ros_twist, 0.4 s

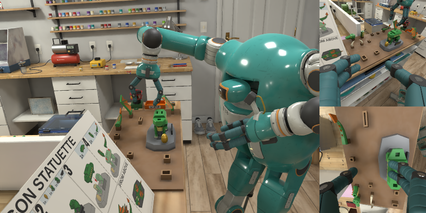R 410 -214 1040, 16 -7 -98, -85 49 -18, 62, tips 0 -40 145, 12 39 147, -12 40 146. L 383 202 1062, 36 -83 -43, -91 -41 4, 50, tips 0 34 146, 12 -33 147, -12 -33 147. Base. Camera 776 667 1372, -41 -84 -36, -89 45 -5

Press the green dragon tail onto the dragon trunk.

right_twist: {linear: {x: 0.117, y: -0.183, z: -0.033}, angular: {x: 0.17, y: -0.04, z: 0.02}}
right_gripper: {position: 0.062}
right_thumb: {thumb_x: 0.000, thumb_y: 0.000, thumb_z: 0.000}
right_index: {index_x: 0.000, index_y: 0.000, index_z: 0.000}
right_middle: {middle_x: 0.000, middle_y: 0.000, middle_z: 0.000}
left_twist: {linear: {x: 0.000, y: 0.000, z: 0.000}, angular: {x: 0.00, y: 0.00, z: 0.00}}
left_gripper: {position: 0.050}
left_thumb: {thumb_x: 0.000, thumb_y: 0.000, thumb_z: 0.000}
left_index: {index_x: 0.000, index_y: 0.000, index_z: 0.000}
left_middle: {middle_x: 0.000, middle_y: 0.000, middle_z: 0.000}
cmd_vel: {linear: {x: 0.000, y: 0.000}, angular: {z: 0.000}}
